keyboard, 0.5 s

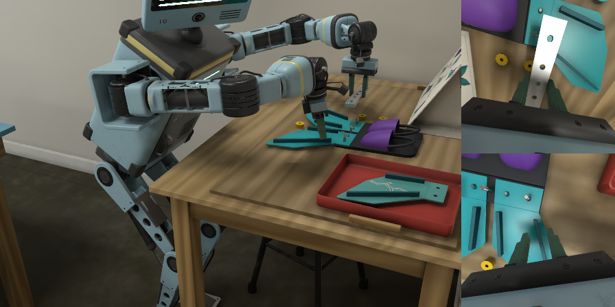R 265 645 1436, 19 98 0, -4 0 -100, 34. L 420 598 1652, 1 100 -1, -89 1 46, 32. Base. Camera 703, -1 44 90, 100 3 0

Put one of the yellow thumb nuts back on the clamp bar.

R> a52 r58 s41 j5 z47 L> a20 f4 s40 x32
